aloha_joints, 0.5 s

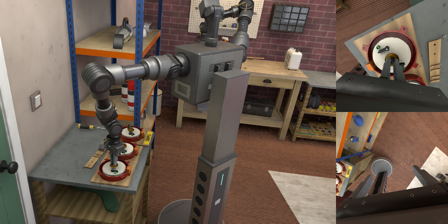R joints -29 137 39 127 -63 31 162, 411 -342 452, 0 0 -100, 0 -100 0, 110. L joints 24 96 -96 122 -19 -25 -165, 126 535 77, 0 0 -100, 99 12 0, 9. Torso joints 923. Base. Camera -910 1109 949, 67 -60 -44, -63 -77 7
[0.416, 1.683, -1.683, 2.134, -0.333, -0.436, -2.887, 0.09, -0.510, 2.392, 0.687, 2.213, -1.108, 0.537, 2.827, 1.00, 0.923, 0.000, 0.000, 0.000]

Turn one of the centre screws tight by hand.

[0.414, 1.688, -1.679, 2.138, -0.336, -0.434, -2.936, 0.22, -0.510, 2.391, 0.687, 2.213, -1.108, 0.536, 2.825, 1.00, 0.923, 0.000, 0.000, 0.000]
